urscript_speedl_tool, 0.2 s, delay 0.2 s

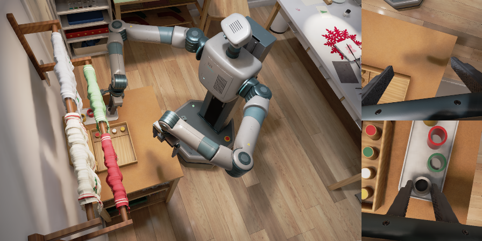R -233 1401 787, -24 97 -9, -33 0 94, 41. L 77 1237 510, 0 100 0, 68 0 -73, 128. Base. Camera 1448, 11 88 46, 99 -13 0

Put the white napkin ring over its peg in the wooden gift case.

speedl(in_tool([0.028, -0.048, -0.080, 0.00, 0.00, 0.00]), a=5) # right
rq_move(185) # right
speedl(in_tool([0.000, 0.000, 0.000, 0.00, 0.00, 0.00]), a=5) # left
rq_move(0) # left
set_base([0.000, 0.000, 0.00])
